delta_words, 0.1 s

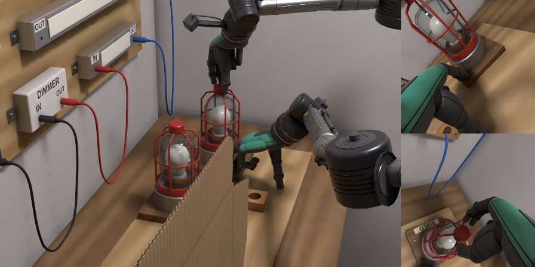R 42 522 1302, 0 100 0, -24 0 97, 41, tips 15 18 124, 24 74 125, 7 75 125, -10 40 66, -21 39 59. L 118 700 1202, -7 100 4, 83 8 -56, 96, tips 15 12 123, 23 -106 124, 6 -107 125, -10 -41 67, -21 -39 60. Base. Camera 736, 0 45 90, 100 1 0

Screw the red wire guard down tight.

R left 2 ccw 29 close 1t500500500i500500500m500500500r500500500l500500500 L right 1 down 7 near 2 tipnear 1 tipright 2t500500500i499500500m501508502r500500500l501500500 B500500500
